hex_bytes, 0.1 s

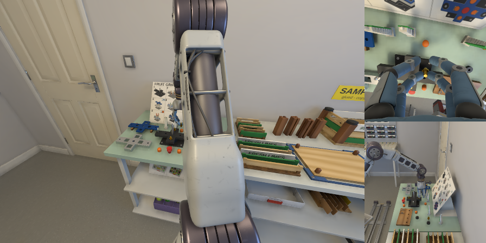R -7 408 679, 0 100 0, 100 0 -1, 16, tips 18 -16 147, 18 16 146, -18 11 146, -18 -10 146. Base. Head -52 31. Camera 511, 0 51 86, 100 0 0

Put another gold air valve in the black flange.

7C07007447FE7E7717DF0800800800800800800800800800800800800800800800800800
